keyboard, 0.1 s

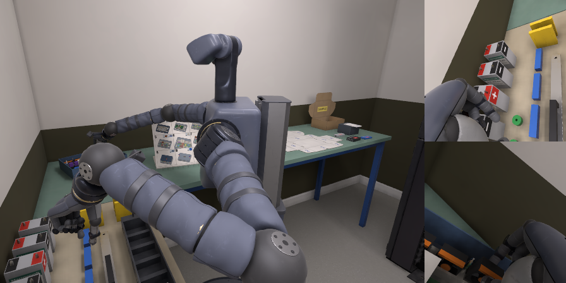R -647 484 1305, -25 95 16, -69 -29 66, 7, tips 16 32 124, 16 62 125, 7 45 62, -10 43 56, -22 42 51. L -272 361 444, 0 100 0, 90 0 -44, 12, tips 15 -28 124, 15 -66 125, 7 -44 74, -10 -40 66, -21 -39 59. Base. Camera 547, 0 31 95, 100 -1 0

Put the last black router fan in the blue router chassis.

R> a1 s1 i1 l1 x7
